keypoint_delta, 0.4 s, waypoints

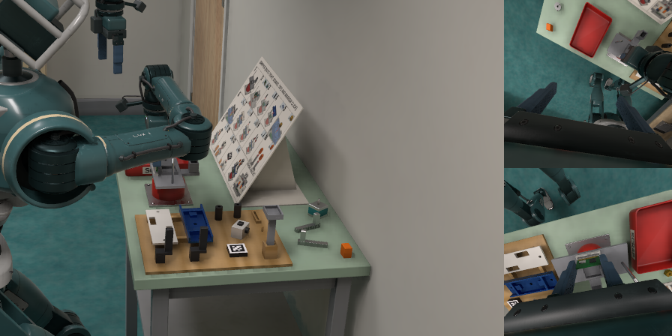R -184 830 1852, 0 100 0, -21 0 98, 43. L -312 619 1947, -1 100 0, 45 0 -89, 110. Base. Camera 930, 3 41 91, 100 -7 0

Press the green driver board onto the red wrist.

R500510501498501509502501491 B500500500
